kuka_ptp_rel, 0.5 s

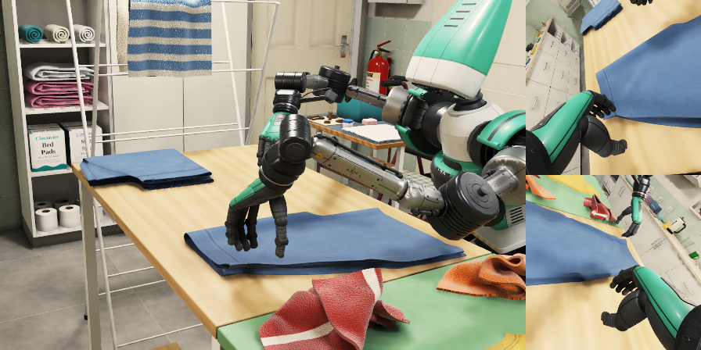R joints 126 39 -92 98 107 -59 -3, 561 -13 95, -1 1 -100, 46 89 1, 48, tips 15 15 124, 21 78 125, 4 78 125, -13 79 121, -28 81 109. L joints 96 38 -39 54 77 -98 -50, 674 329 66, -7 14 -99, -50 85 15, 59, tips 15 -10 124, 21 -83 125, 4 -84 125, -13 -84 122, -27 -86 109. Torso joints 103. Base. Camera 869 1243 478, -19 -94 -29, -98 19 3

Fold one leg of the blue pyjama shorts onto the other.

R: PTP_REL {A1 0.13, A2 -8.95, A3 -3.18, A4 -9.53, A5 -3.81, A6 3.36, A7 9.26}
R: GRIP(47.5)
L: PTP_REL {A1 -5.10, A2 3.58, A3 0.35, A4 11.21, A5 -2.84, A6 9.34, A7 23.49}
L: GRIP(49.2)
L: SET_thumb({thumb_x 0.0, thumb_y -5.0, thumb_z 0.3})
L: SET_index({index_x 0.0, index_y 3.2, index_z 0.0})
L: SET_middle({middle_x 0.0, middle_y 1.5, middle_z 0.0})
L: SET_ring({ring_x 0.1, ring_y 2.4, ring_z 0.0})
L: SET_little({little_x 0.1, little_y 1.5, little_z 0.0})
